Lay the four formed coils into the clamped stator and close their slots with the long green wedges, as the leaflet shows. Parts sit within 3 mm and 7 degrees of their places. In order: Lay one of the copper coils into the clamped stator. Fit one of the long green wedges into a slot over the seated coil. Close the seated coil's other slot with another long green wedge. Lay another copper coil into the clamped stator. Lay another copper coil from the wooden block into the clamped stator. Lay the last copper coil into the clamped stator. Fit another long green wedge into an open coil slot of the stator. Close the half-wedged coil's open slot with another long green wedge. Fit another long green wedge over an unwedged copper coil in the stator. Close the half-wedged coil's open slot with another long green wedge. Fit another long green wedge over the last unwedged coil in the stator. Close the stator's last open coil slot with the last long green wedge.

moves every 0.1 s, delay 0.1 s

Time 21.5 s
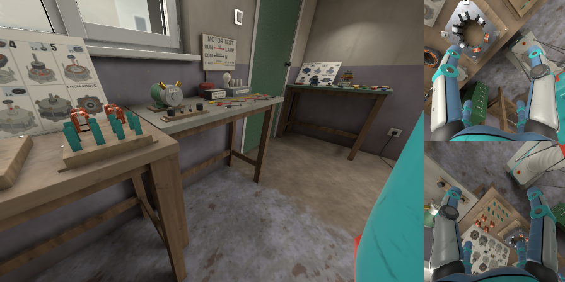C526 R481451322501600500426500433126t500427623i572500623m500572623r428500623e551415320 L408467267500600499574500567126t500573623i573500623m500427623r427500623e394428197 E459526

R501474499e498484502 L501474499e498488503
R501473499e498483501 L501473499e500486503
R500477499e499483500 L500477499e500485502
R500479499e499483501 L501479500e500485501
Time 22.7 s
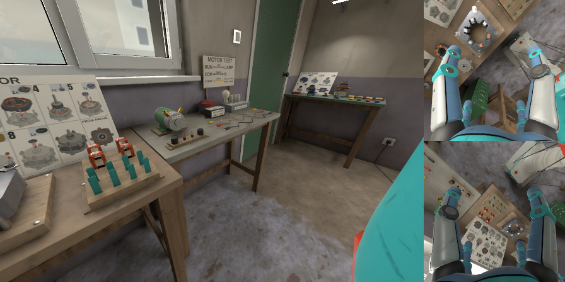C526 R481451322501600500426500433126t500427623i572500623m500572623r428500623e549421322 L408467267500600499574500567126t500573623i573500623m500427623r427500623e393437200 E459526

R500482499e499485503 L501482499e498487502
R500486499e500487504 L501487500e497489501
Re500494504 L500493500e498496502
Le499502501
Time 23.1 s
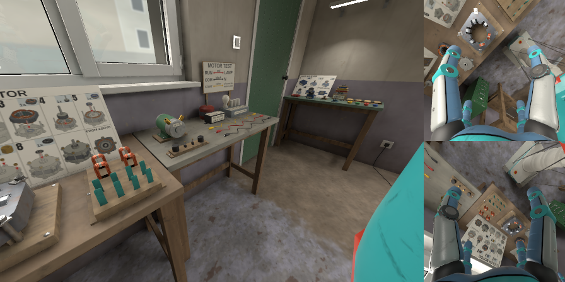C526 R481453323501600500426500433126t500427623i572500623m500572623r428500623e549423323 L408469267500600499574500567126t500573623i573500623m500427623r427500623e393440201 E459526

hold
hold
hold
hold
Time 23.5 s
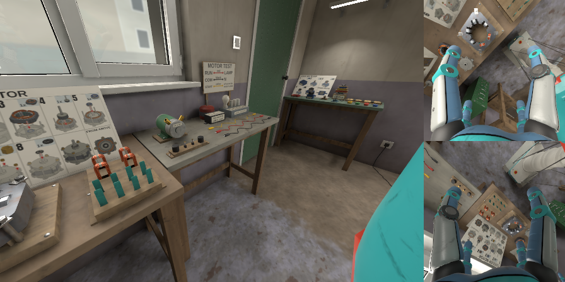C526 R481453323501600500426500433126t500427623i572500623m500572623r428500623e549423323 L408469267500600499574500567126t500573623i573500623m500427623r427500623e393440201 E459526

B500500504
B500500512
R501498499 B500500525
L501498497 B500501536
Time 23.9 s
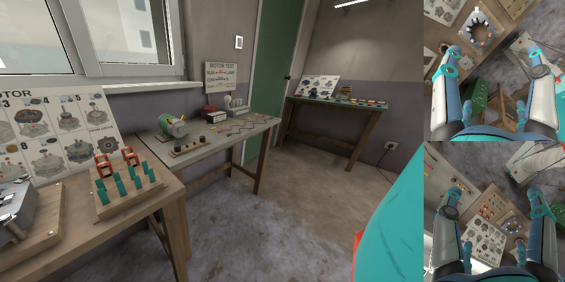C526 R481453323501600500426500433126t500427623i572500623m500572623r428500623e550423323 L408469267500600499574500567126t500573623i573500623m500427623r427500623e392440202 E459526

R500498498 B500502545
B500504554
R498499500 L499499500 B500505562
B500507568
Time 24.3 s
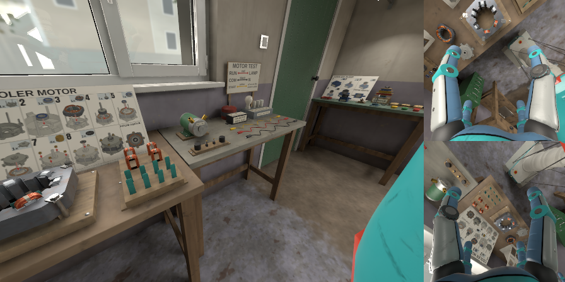C526 R480453323501600500426500433126t500427623i572500623m500572623r428500623e551423322 L408469267500600499574500567126t500573623i573500623m500427623r427500623e392440204 E459526

B500509571
B500512573
L500499500 B501515574
B501517575
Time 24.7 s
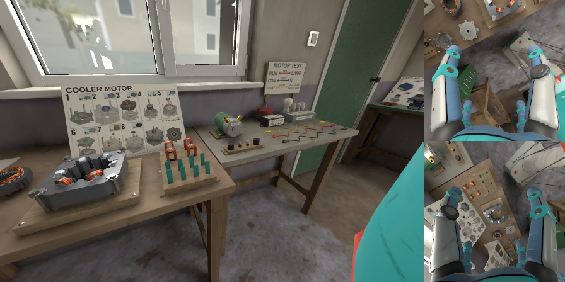C526 R480453323501600500426500433126t500427623i572500623m500572623r428500623e548423323 L408469267500600499574500567126t500573623i573500623m500427623r427500623e392440201 E459526

B502520572
B503522570
B504525561
B504527549
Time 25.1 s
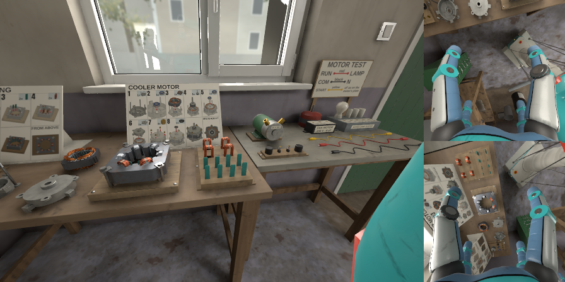C526 R480453322501600500426500433126t500427623i572500623m500572623r428500623e551423323 L408469267500600500574500567126t500573623i573500623m500427623r427500623e392440204 E459526

B504529541
B503531530
B502533521
B502533518
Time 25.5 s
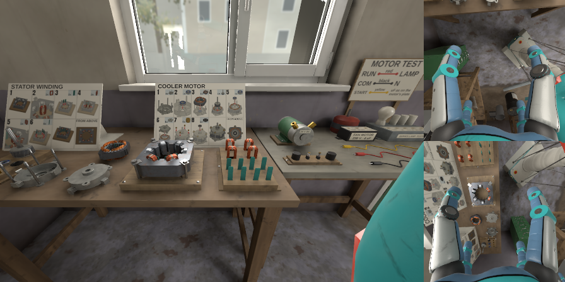C526 R480453323501600500426500433126t500427623i572500623m500572623r428500623e549423323 L408469267500600499574500567126t500573623i573500623m500427623r427500623e393440201 E459526

hold
R501498498 L501498499
hold
hold
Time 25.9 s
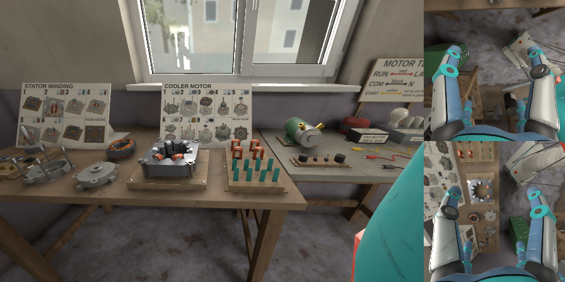C526 R480453322501600500426500433126t500427623i572500623m500572623r428500623e549423323 L408469267500600499574500567126t500573623i573500623m500427623r427500623e393440201 E459526

hold
hold
hold
hold
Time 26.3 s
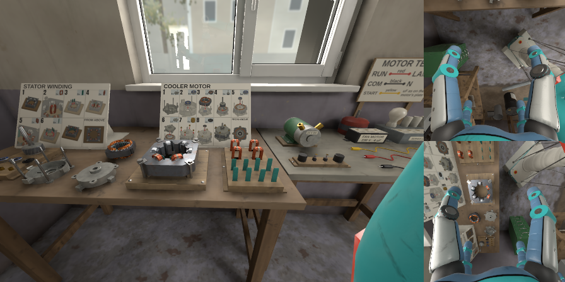C526 R480452322501600500426500433126t500427623i572500623m500572623r428500623e549423323 L408469267500600499574500567126t500573623i573500623m500427623r427500623e392440201 E459526

hold
hold
B500500500
Ri504500498r496500498
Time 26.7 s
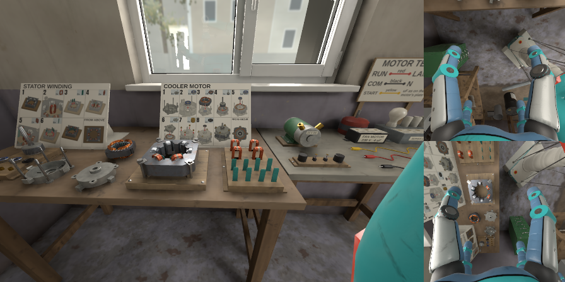C526 R480453323501600500426500433126t500427623i572500623m500572623r428500623e549423323 L408469267500600499574500567126t500573623i573500623m500427623r427500623e392440201 E459526

Ri512500494r488500494
Ri512500494r488500494
Ri518500489r482500489
Ri515500489r485500489
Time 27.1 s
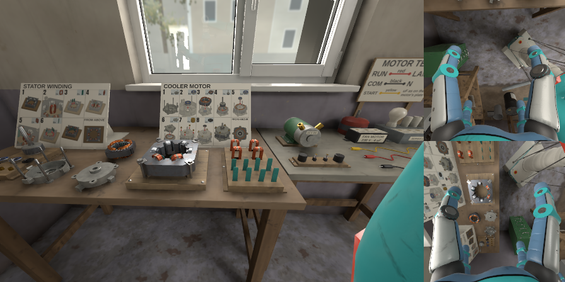C526 R480453322501600500426500433126t500427623i583500618m500572623r417500618e548423323 L408469267500600499574500567126t500573623i573500623m500427623r427500623e392440201 E459526

Ri510500492r490500492
Ri504500496r496500496
Ri503500497r497500497
R501500500t500504500m500496500
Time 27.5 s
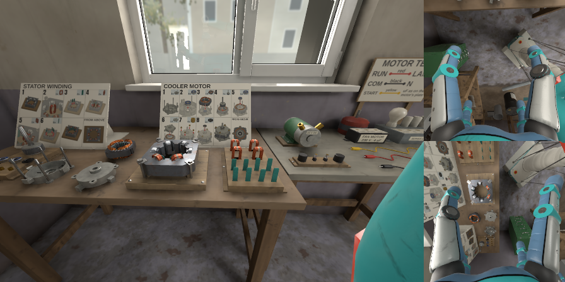C526 R480453322501600500426500433126t500427623i592500612m500572623r408500612e548423323 L408469267500600499574500567126t500573623i573500623m500427623r427500623e392440201 E459526

R505506502500498500500t500512500m500488500e507500501
R510515505500496500500t500512500e514500502
R516527511500493500500t500510499m500490499
R522538515500490500500t500507500m500490500
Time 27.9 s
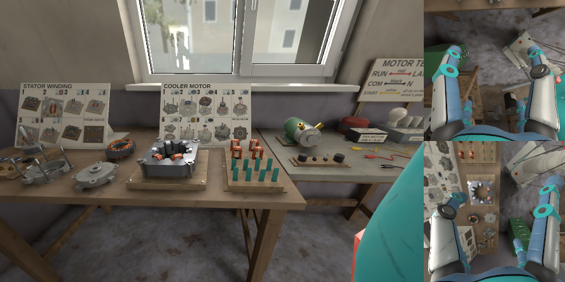C526 R483458324501600500429500430109t500439623i592500612m500561624r408500612e552423324 L408469267500600499574500567126t500573623i573500623m500427623r427500623e392440201 E459526

R525545518500488501500t500505500m500489500
R525546518500488501500t500505500m500488500
R526546517500488500500t500506500m500489500
R526546517501488500500t500507500m500489500
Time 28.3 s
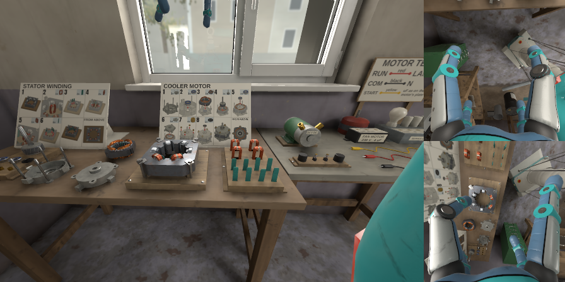C526 R493478332500600500442500419089t500446623i592500612m500549623r408500612e564432330 L408469267500600499574500567126t500573623i573500623m500427623r427500623e392440201 E459526

R526546518501488500500t500508500m500488500
R526546519500488500500t500508500m500488500
R525546518500488500500t500508500m500488500
R525546518500488500500t500508500m500488500
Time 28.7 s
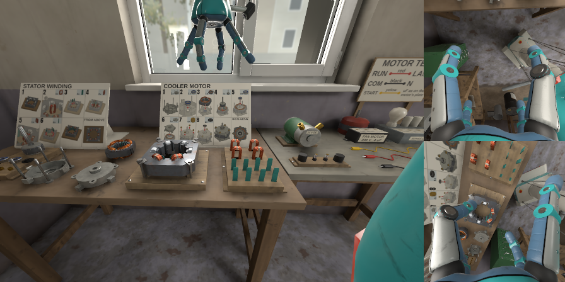C526 R504499341500600500458500409067t500455623i592500612m500536623r408500612e575441333 L408469267500600499574500567126t500573623i573500623m500427623r427500623e392440201 E459526

R526547518500488500500t500512500m500494500
R526546518501488500500t500512500m500495500
R525545517501488500500t500512500
R523545515500489500500t500506498i503500497m500488496r497500497
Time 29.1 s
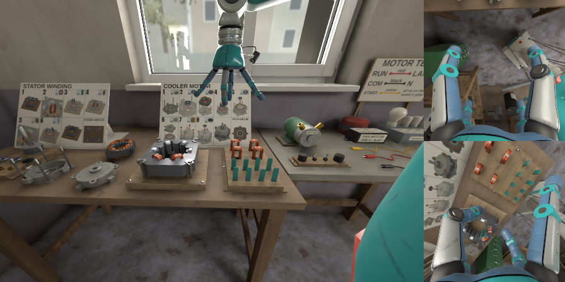C526 R516522350500600500478500403043t500470623i592500612m500527624r408500612e585452334 L408469267500600499574500567126t500573623i573500623m500427623r427500623e392440201 E459526

R520543514500490500500t500503500i504500497m500499500r496500497
R517542512501491500500t500502500i502500498r498500498e503513502
R514540509501492500500t500501501e499512503
R510537506500493500500i503500497r497500497
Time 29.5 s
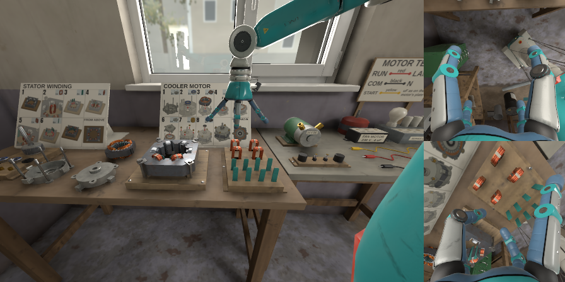C526 R523540355500600500490500400037t500474623i593500612m500524623r407500612e587457335 L408469267500600499574500567126t500573623i573500623m500427623r427500623e392440201 E459526

R506530504500495500500i505500495r495500495
R503521502500497500500
R501510500
R501502499i503500497r497500497
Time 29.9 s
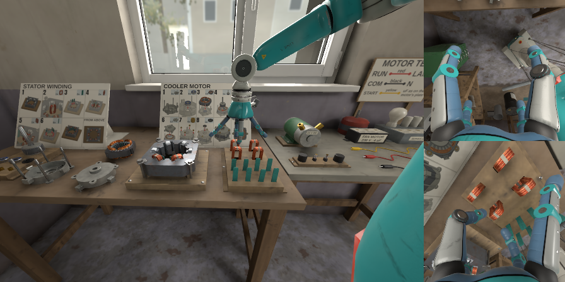C526 R525552357500600499497499400038t500474623i593500611m500525623r407500611e585463336 L408469267500600499574500567126t500573623i573500623m500427623r427500623e392440201 E459526

Ri503500497r497500497
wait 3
R501497499
hold
R500497499
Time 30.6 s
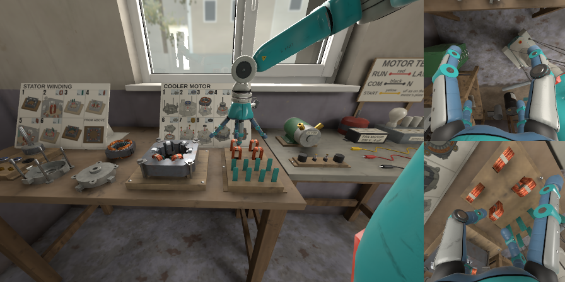C526 R525552357500600499497499400038t500474623i592500612m500525623r408500612e585463336 L408469267500600499574500567126t500573623i573500623m500427623r427500623e392440201 E459526

hold
hold
hold
R501507498t500506500m500494500
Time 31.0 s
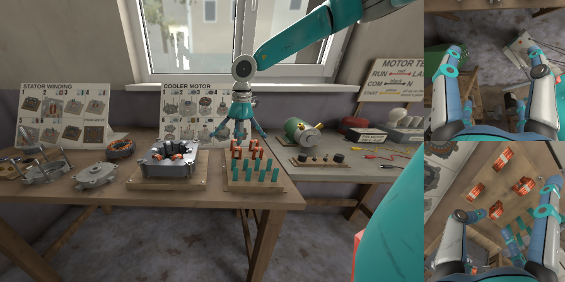C526 R525552357500600500497500400038t500474623i592500612m500525623r408500612e585463336 L408469267500600499574500567126t500573623i573500623m500427623r427500623e392440201 E459526

R501516496501499501500
R501517496t500506500m500494500
R501513497t500506500m500494500
R501508499t500505500m500494500
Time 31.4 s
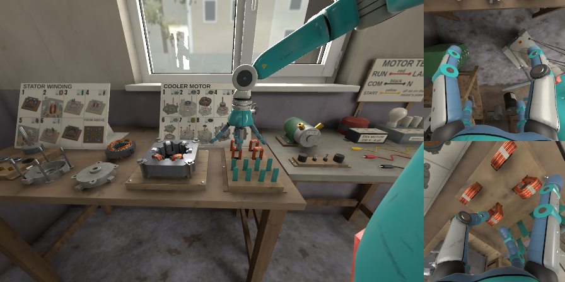C526 R525558355499600500498500400026t500480623i592500612m500520624r408500612e585465337 L408469267500600499574500567126t500573623i573500623m500427623r427500623e392440201 E459526

R500504500t500506500m500494500
R500501499t500506500m500494500
Rt500506500m500494500
R501499499t500506500m500494500
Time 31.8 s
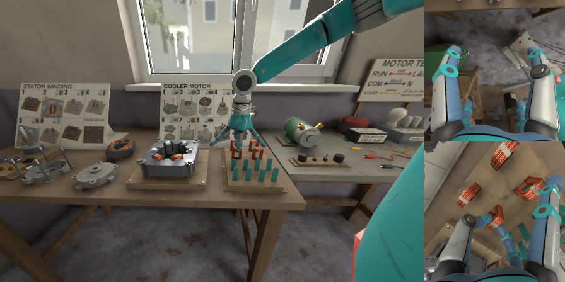C526 R525560355499600500498500400012t500488624i592500612m500513624r408500612e584467337 L408469267500600499574500567126t500573623i573500623m500427623r427500623e392440201 E459526

Rt500501499m500497499
Rt500511494i503500498m500483490r497500498
Rt500520486i501500500m500470477r499500500
R500498500t500527479i497500502m500464467r503500502
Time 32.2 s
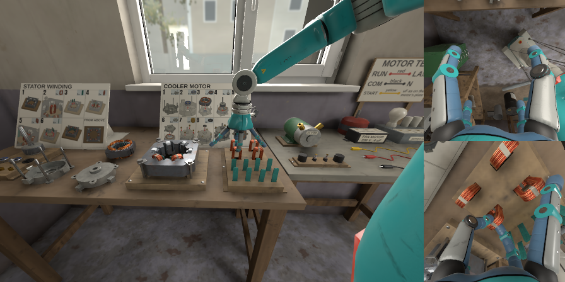C526 R525560356499600500498500400008t500489623i593500611m500511624r407500611e584467337 L408469267500600499574500567126t500573623i573500623m500427623r427500623e392440201 E459526

R500495499t500526480i494500505m500465469r506500505
R500489499i494500504r506500504
R500481499i497500502r503500502
R500468500500499500500i498500501r502500501
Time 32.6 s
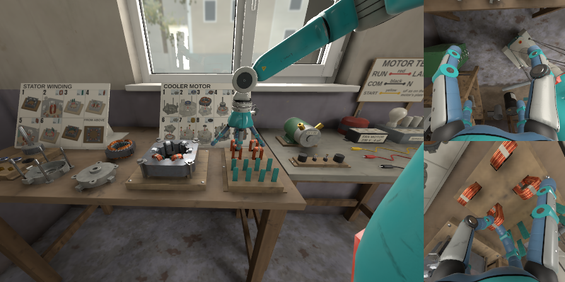C526 R525558355499600500498500400006t500491622i587500616m500510623r413500616e584466337 L408469267500600499574500567126t500573623i573500623m500427623r427500623e392440201 E459526

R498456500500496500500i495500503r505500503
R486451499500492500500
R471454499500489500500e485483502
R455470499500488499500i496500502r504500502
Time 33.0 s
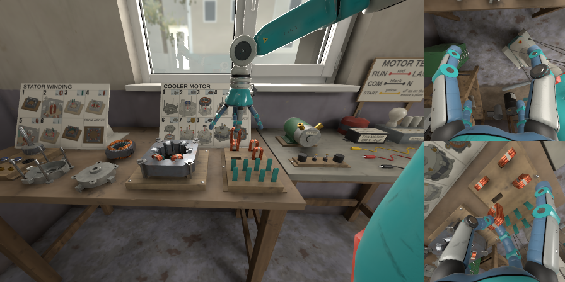C526 R521539355499600500506501400006t500491622i582500619m500510623r418500619e587460335 L408469267500600499574500567126t500573623i573500623m500427623r427500623e392440201 E459526

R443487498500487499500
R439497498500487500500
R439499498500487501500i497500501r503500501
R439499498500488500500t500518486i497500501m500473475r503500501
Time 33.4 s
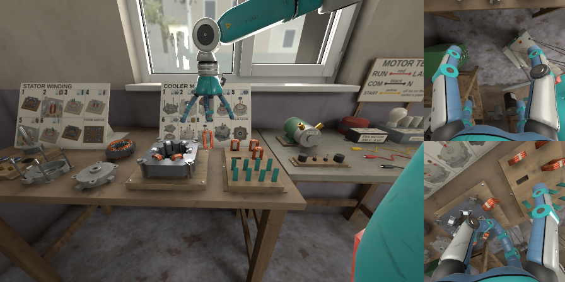C526 R497534355500600500526500403000t500496619i579500620m500503619r421500620e568459339 L408469267500600499574500567126t500573623i573500623m500427623r427500623e392440201 E459526

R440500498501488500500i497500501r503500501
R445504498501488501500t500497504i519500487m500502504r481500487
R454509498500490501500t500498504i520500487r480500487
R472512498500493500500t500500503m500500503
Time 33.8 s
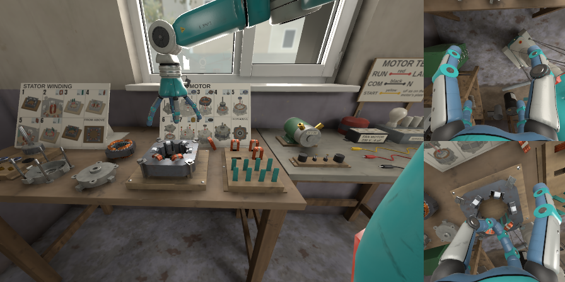C526 R471536354500600500543500410000t500495622i585500617m500505622r415500617e543464338 L408469267500600499574500567126t500573623i573500623m500427623r427500623e393440201 E459526

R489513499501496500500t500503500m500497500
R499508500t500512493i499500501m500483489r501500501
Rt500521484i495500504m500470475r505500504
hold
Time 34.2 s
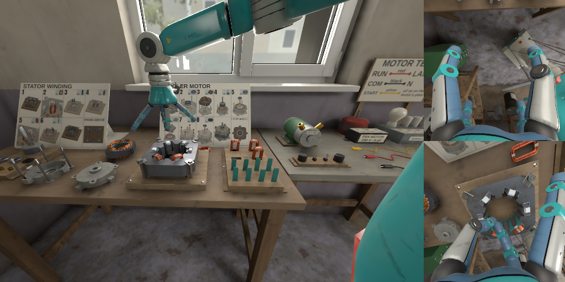C526 R466541354500600500548500412000t500496623i595500610m500504623r405500610e534469336 L408469267500600499574500567126t500573623i573500623m500427623r427500623e392440201 E459526

Rt500513491i495500504m500480486r505500504
R504499500500501500500t500509493m500484488
R512499502500503500500t500497497i501500499m500498495r499500499
R526501506500506500500t500484500i505500496m500515500r495500496
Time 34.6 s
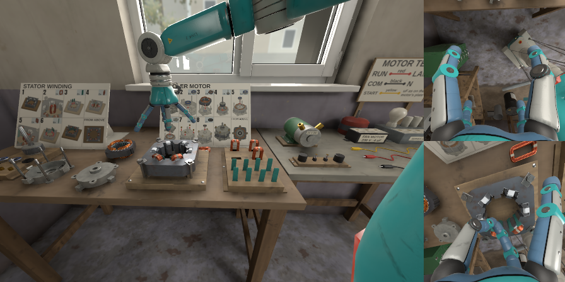C526 R467541354500600500546500411000t500495622i590500614m500504622r410500614e535469336 L408469267500600499574500567126t500573623i573500623m500427623r427500623e393440201 E459526

R544503511500510500500t500479501i506500495m500523502r494500495
R557505515500513500500i505500496m500521503r495500496
R564506517500515500500t500491501
R566507517500516500500t500498500m500505500
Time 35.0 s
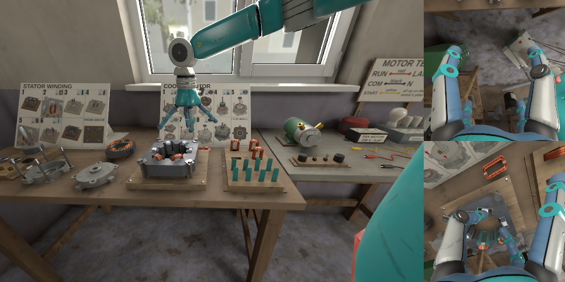C526 R487543360500600500531500405034t500475623i596500609m500523623r404500609e550467340 L408469267500600499574500567126t500573623i573500623m500427623r427500623e392440201 E459526

R567507517500516500500m500501500
R564508516500516500500t500501500
R560511515499515500500
R548514512499512500500m500499500
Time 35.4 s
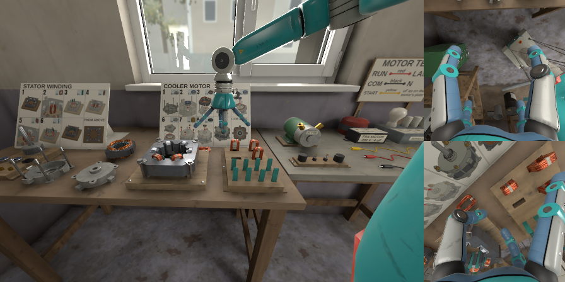C526 R515547367500600501507501400037t500475623i596500608m500525623r404500608e574466339 L408469267500600499574500567126t500573623i573500623m500427623r427500623e392440201 E459526

R527516507500507500500t500501500
R511513502501503499500m500499500
R503506500
R500501500500501500500
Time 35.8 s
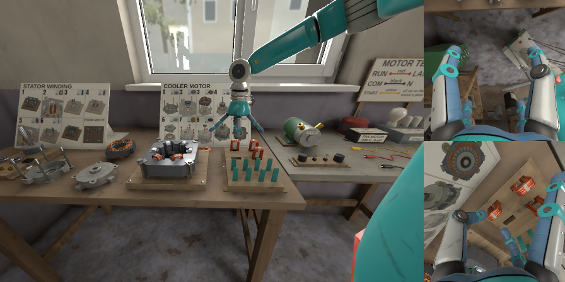C526 R526553370500600500498500400035t500476623i596500608m500524623r404500608e582467338 L408469267500600499574500567126t500573623i573500623m500427623r427500623e392440201 E459526

hold
R500498499
R500501499t500504500m500495500e496497501
R500507500500499500500e496501501
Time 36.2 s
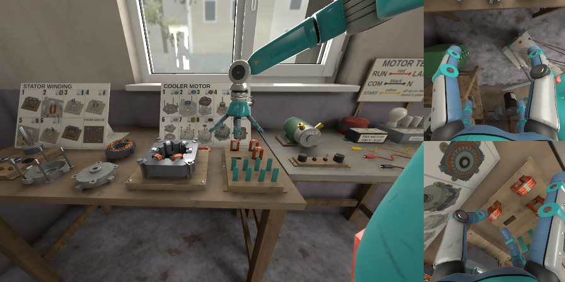C526 R526554370500600500497500400034t500476623i596500608m500524623r404500608e582468338 L408469267500600499574500567126t500573623i573500623m500427623r427500623e392440201 E459526

R500511500t500504500m500495500
R500511499t500504500m500495500
R500507499t500504500m500495500
R501504499t500504500m500495500
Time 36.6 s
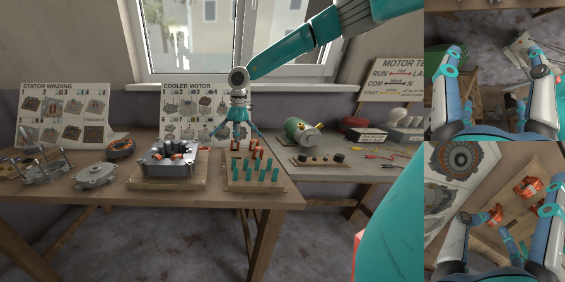C526 R525559370500600500498500400022t500482623i596500608m500517623r404500608e580469338 L408469267500600499574500567126t500573623i573500623m500427623r427500623e392440201 E459526

R501502499t500504500m500495500
Rt500504500m500495500
Rt500504500m500495500
Rt500504501m500494500
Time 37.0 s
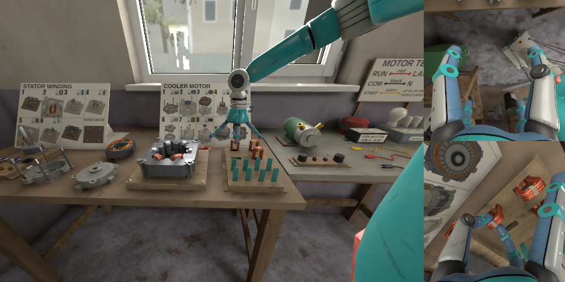C526 R525560370500600500498500400013t500486623i596500608m500513623r404500608e580470339 L408469267500600499574500567126t500573623i573500623m500427623r427500623e392440201 E459526

Rm500494499
R500497500t500508495i499500501m500487492r501500501
R500494500t500518487i497500503m500474480r503500503
R500487500t500526479i494500505m500465468r506500505
